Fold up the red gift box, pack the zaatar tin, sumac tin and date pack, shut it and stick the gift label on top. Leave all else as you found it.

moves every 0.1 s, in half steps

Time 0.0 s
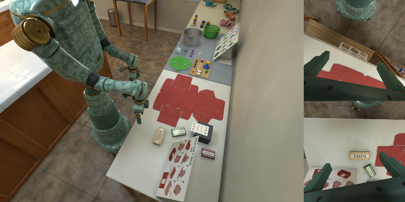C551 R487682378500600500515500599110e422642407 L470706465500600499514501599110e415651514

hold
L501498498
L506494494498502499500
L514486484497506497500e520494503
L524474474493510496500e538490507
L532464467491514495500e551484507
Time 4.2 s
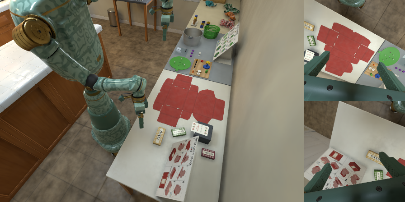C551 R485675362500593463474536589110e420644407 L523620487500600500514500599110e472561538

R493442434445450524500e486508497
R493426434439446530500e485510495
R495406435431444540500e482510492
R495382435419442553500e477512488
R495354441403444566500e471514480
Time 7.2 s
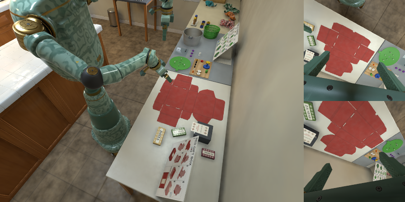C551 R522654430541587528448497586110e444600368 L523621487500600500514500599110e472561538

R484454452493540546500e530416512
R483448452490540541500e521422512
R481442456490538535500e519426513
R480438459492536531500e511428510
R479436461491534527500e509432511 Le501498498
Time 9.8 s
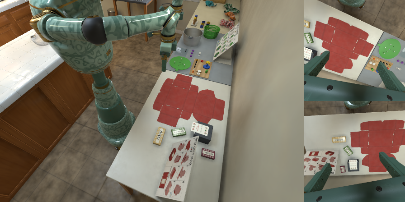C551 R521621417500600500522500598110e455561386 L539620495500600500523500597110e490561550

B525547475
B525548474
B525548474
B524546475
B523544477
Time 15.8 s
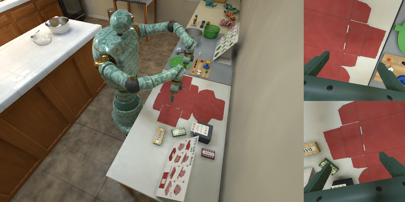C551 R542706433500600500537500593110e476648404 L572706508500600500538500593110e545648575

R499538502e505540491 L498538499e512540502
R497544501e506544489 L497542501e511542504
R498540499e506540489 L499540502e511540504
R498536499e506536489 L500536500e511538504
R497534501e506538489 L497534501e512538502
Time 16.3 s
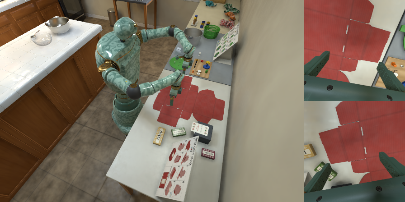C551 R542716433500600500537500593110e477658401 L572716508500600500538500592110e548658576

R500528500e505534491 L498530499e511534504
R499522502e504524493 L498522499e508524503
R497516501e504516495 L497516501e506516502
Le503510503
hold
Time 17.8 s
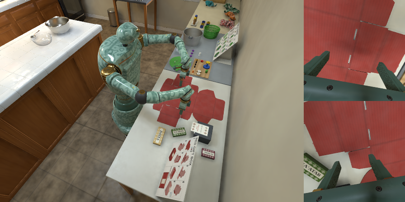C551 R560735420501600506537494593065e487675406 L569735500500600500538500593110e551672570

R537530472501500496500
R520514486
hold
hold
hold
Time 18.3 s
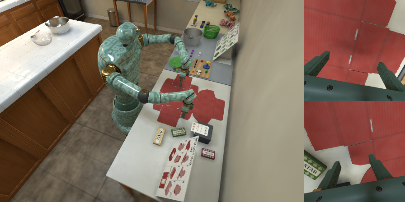C551 R563738418502600506537493592065e490679410 L568736499500600500538500592110e551672570

R501520504 L498528506
R501544509 L497554509
R501558511 L495568509
R501554509501502498500 L496564505
R501548509 L497556503
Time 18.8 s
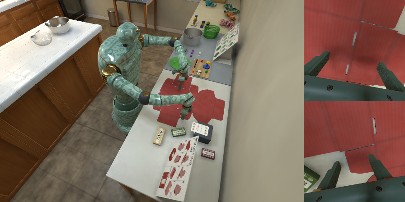C551 R564749420503600507538493592065e491684412 L568750501500600500538500593110e551679570

R502540507 L497544501
R501522504 L499534502
R499508502 L499530502
R502504507 L499532502
R506504513
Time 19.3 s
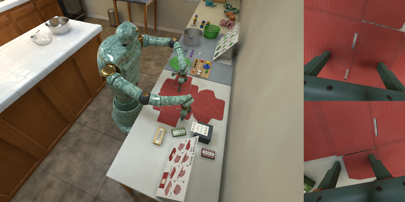C551 R564753421504600506538493592065e491687413 L568753501501600499538501592109e551683570

R511504518
R511502518
R510502514
hold
hold
R506488508
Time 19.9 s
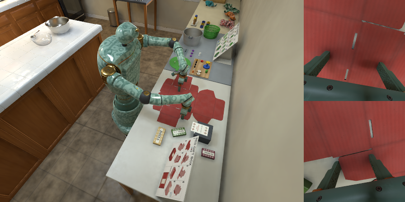C551 R565753423503600505539494592066e493687415 L568753501501600499538501592109e551683570

R507474511
R509456518
R514448528
R521444545504498499500
R529446565507498498500e519468530
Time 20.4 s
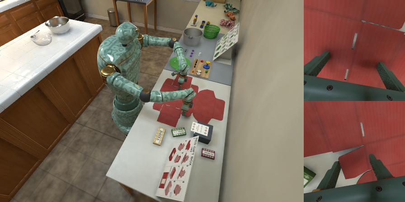C551 R566742426503600505539494592067e494682416 L568753501501600499538500592109e551683570

R537464584512498496500e524478540
R542490594517498493500
R542524594519498494500
R538554587519498494500
R529578563516500495500
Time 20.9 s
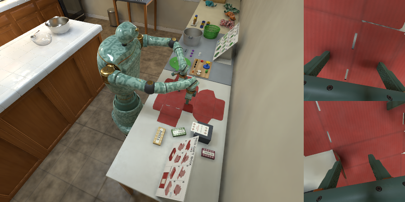C551 R575735449507599514537484592062e501679429 L568753501501600499538501592109e551683570

R519588536511500498500
R516556527508500496500
R509538516
R502496501
R494456492
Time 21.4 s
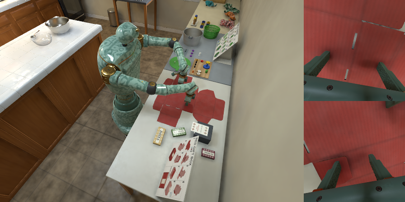C551 R577748454508598519537480591065e502687434 L568753501501600499538501592109e551683570

R468450493e475464426
R439462500
R415482494499500502500
R404498484497500503500
R398512476496500505500
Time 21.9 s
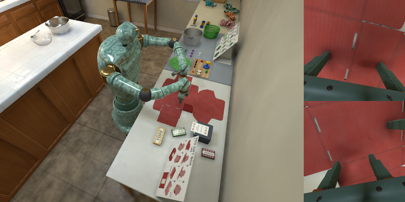C551 R563739453509598518537480591065e491679411 L568753501501600499538501592109e551683570

R396518471494500506500
R397520467494500506500
R399520468494500506500
R399520468494500506500
R399518468492498506500
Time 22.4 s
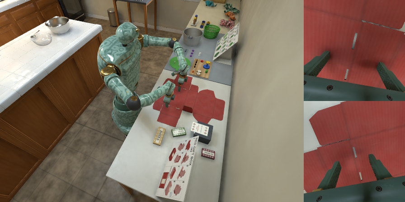C551 R533743445507599511538487592065e474678394 L568753501501600499538501592109e551683570

R407524470494498506500
R420532475494500506500
R446540486
R479544499
R502534513
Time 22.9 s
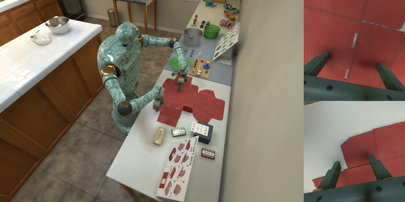C551 R515751440504600507538492592065e463681388 L568753501501600499538501592109e551683570

R510516520
R511504518
hold
hold
R507500504
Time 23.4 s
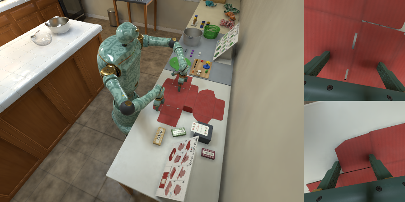C551 R516753443503600506538494592066e466681389 L568753501501600499538501592109e551683570

R509490505
R509474510
R512458515
R515450524
R524444542
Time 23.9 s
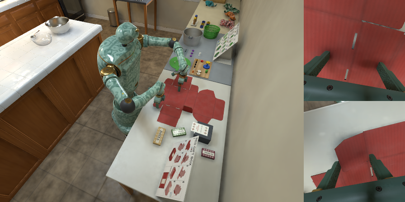C551 R517744445502600505538494592067e467677390 L568753501501600499538500592109e551683570

R530446561507500498500
R538462581512500496500
R543488591517498493500
R542522593520498492500
R539552583520498492500
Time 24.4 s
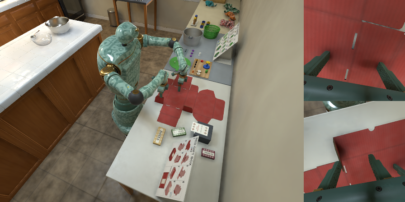C551 R525734466505599512538487591063e480670399 L568753501501600499538501592109e551683570

R532576562517498493500
R521588537513498494500
R514560526
R509540516
R506502502
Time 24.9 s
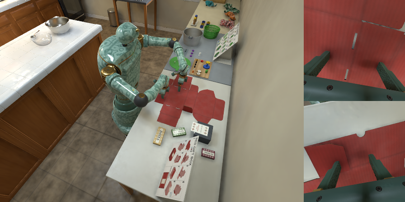C551 R529749474508598518537480591065e485682405 L568753501501600499538501592109e551683570

R506464489
R521450475
R538456462 L499526502
R547472461 L504504499
R544488464499500502540 L516480497502500501460
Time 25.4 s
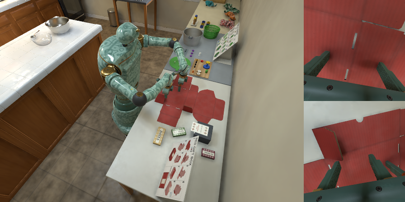C551 R536739466508598519537479590067e483677402 L569753501500600500538500592110e551683570

R532504456495500502540 L546466501499500502460
R520514441488500504527 L570464505496500501460
R518524422481500506500 L587480511493500502500
R524530411478500509500 L595496511493500502500
R524536417480500508500 L591510512495500502500
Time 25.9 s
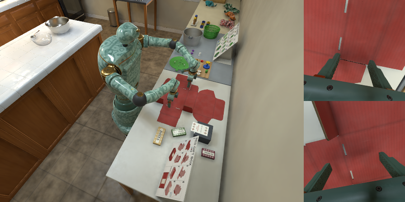C551 R543744448502600506538493592110e483677402 L589747502497600495538505592065e551682566

R516542434484500505500 L573518508496500501500
R508544463489500502500 L544530502
R502544488 L516540497
R500540500 L501530496
R497532501
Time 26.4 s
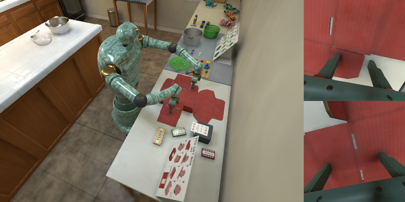C551 R544753441501600500538500593109e485682404 L597753502498600494538506592065e550688558

R498526499 L496510492
R498528499 L494508485
L492508480
L491506476
L494506481
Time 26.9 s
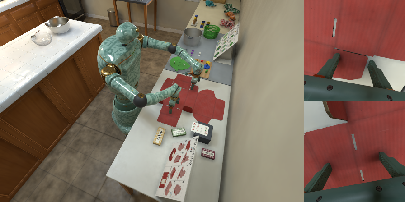C551 R544753441501600500538500593109e485682404 L596753500499600496538505592065e549688556

hold
hold
L496498486
L494486479
L494470479
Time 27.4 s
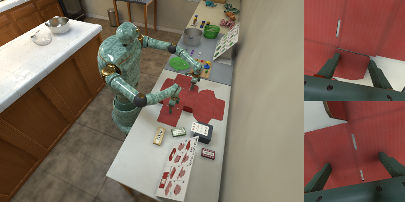C551 R544753441501600500538500593109e484682404 L595751499498600495538505592066e549687556

L492456474495500502500
L484444459e501466485
L478440440e495462471
L467452417490500505500e491474457
L460478400485500507500
